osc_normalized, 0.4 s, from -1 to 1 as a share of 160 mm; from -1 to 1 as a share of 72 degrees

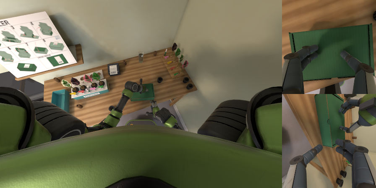R 296 -95 124, 75 20 -63, 64 2 77, 33, tips 0 -25 145, 12 25 146, -12 25 147. L 449 -1 89, 34 1 -94, -10 -99 -5, 59, tips 0 39 146, 12 -36 146, -12 -37 146. Base. Head 0 69. Camera 87 -1 910, 36 0 -93, 0 -100 0

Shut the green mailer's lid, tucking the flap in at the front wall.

[0.140, 0.009, 0.002, -0.003, 0.069, -0.150, 0.54, 0.000, -0.010, 0.006, 0.000, 0.004, 0.006, 0.000, 0.005, 0.004, 0.024, 0.051, 0.167, 0.027, 0.001, -0.028, 0.48, 0.000, -0.074, -0.014, 0.000, 0.055, -0.012, 0.000, 0.054, -0.011, 0.000, 0.000, 0.000, 0.000, 0.000]
